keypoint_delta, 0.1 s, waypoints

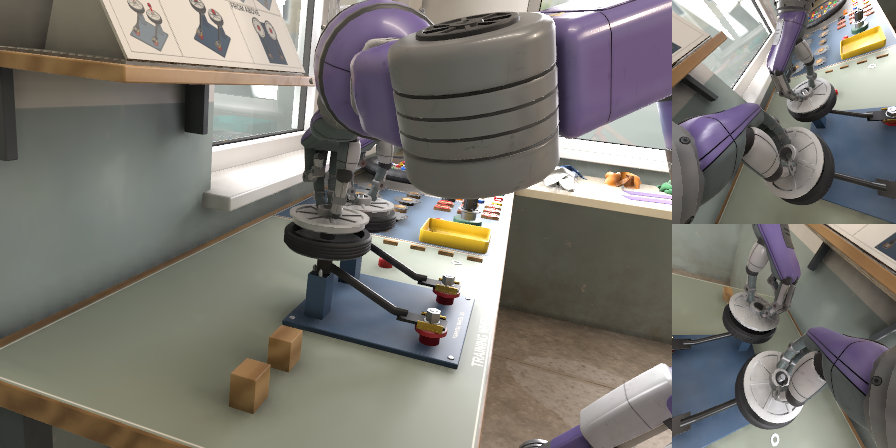R 62 187 861, 2 100 -2, -89 1 -45, 25, tips 14 27 124, 24 68 125, 5 67 125, -10 43 56. L 12 175 716, 1 100 0, 30 -1 -95, 27, tips 15 -27 124, 24 -69 125, 7 -69 125, -10 -43 56. Base. Camera 349, 3 27 96, 99 -10 0

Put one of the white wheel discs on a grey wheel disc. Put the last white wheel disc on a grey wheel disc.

R500508500487500493513500507t502519494i499490497m501490497r500500500 L499512498497501517507499491t502481494i499509497m499508497r500500500 B500500500
